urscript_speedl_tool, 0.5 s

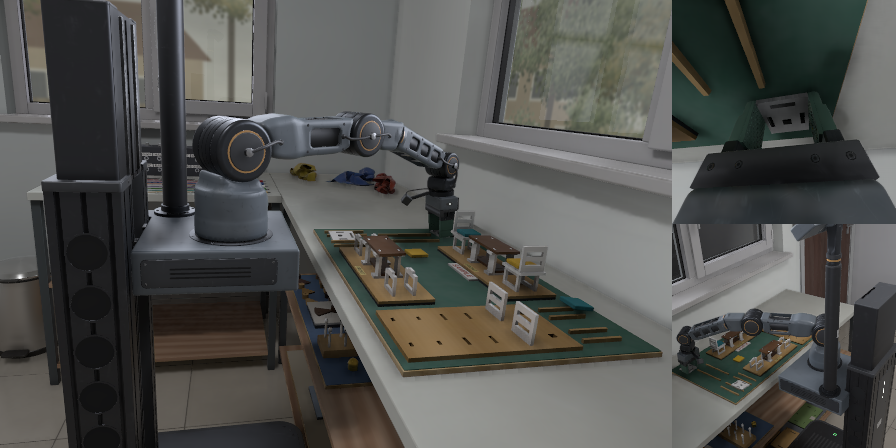R 321 345 1304, 10 99 3, -26 0 97, 55. Base. Camera 372, 2 26 97, 100 -6 0

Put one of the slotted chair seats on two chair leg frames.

speedl(in_tool([0.071, -0.043, -0.077, 0.03, 0.03, 0.50]), a=5)
rq_move(134)
set_base([0.000, 0.000, 0.000])
